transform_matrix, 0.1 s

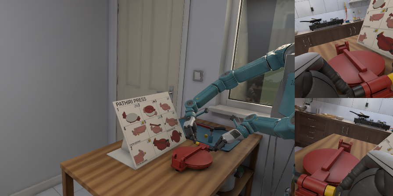R 478 -174 45, -27 47 -84, 70 69 17, 0, tips 13 42 123, 17 50 125, 7 44 64. L 399 -96 41, 50 -26 -83, -67 -72 -18, 0, tips 13 -38 123, 18 -48 125, 6 -44 69. Base. Camera 758 780 466, -3 -98 -21, -100 2 4
right matrix: -0.661 0.701 -0.267 0.478 0.543 0.693 0.475 -0.174 0.518 0.169 -0.838 0.045; gripper: 0.000; thumb: 0.013 0.042 0.123; index: 0.017 0.050 0.125; middle: 0.007 0.044 0.064
left matrix: 0.549 -0.672 0.498 0.399 -0.645 -0.719 -0.259 -0.096 0.532 -0.179 -0.828 0.041; gripper: 0.000; thumb: 0.013 -0.038 0.123; index: 0.018 -0.048 0.125; middle: 0.006 -0.044 0.069
base: 0.000 0.000 0.000

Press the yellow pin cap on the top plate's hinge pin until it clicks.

right matrix: -0.664 0.692 -0.283 0.477 0.528 0.702 0.478 -0.173 0.530 0.168 -0.831 0.042; thumb: 0.017 0.059 0.116; index: 0.021 0.031 0.116
left matrix: 0.533 -0.681 0.502 0.403 -0.646 -0.711 -0.278 -0.102 0.547 -0.176 -0.819 0.042; thumb: 0.013 -0.041 0.123; index: 0.019 -0.052 0.125; middle: 0.006 -0.044 0.068
